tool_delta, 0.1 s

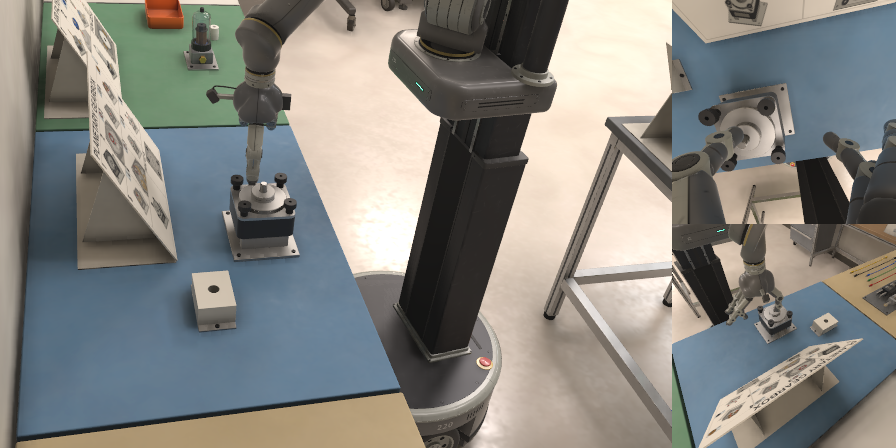R -63 886 1401, 0 100 0, -3 0 100, 108, tips 0 -67 176, 30 124 157, 0 65 178, -30 121 160. Base. Camera 1044, 7 59 80, 99 -12 0

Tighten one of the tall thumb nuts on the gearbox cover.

R516487508500500466487t500504500i500500500m500489500r500505496 B500500500
